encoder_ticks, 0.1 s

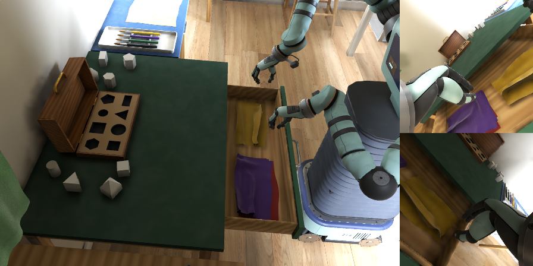R joints 127 42 -128 107 -122 48 -91, 534 -90 862, -14 0 -99, 99 0 -14, 31, tips 13 17 104, 17 61 105, 4 61 105. L joints 54 55 -49 129 55 -105 106, 510 153 871, 21 0 -98, -98 0 -21, 7, tips 13 -27 105, 17 -46 106, 3 -49 105. Torso joints 186. Base. Camera 772 945 1728, 0 -65 -76, -100 -6 5
3488,2526,597,3265,661,2593,1014,31,13,17,104,17,61,105,4,61,105,2665,2668,1493,3512,2670,853,3258,7,13,-27,105,17,-46,106,3,-49,105,186,0,0,2048

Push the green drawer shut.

3488,2526,597,3265,661,2593,1014,30,13,17,104,18,61,105,4,61,105,2604,2697,1483,3579,2533,872,3280,0,13,-33,105,17,-42,106,3,-44,105,186,0,0,2048
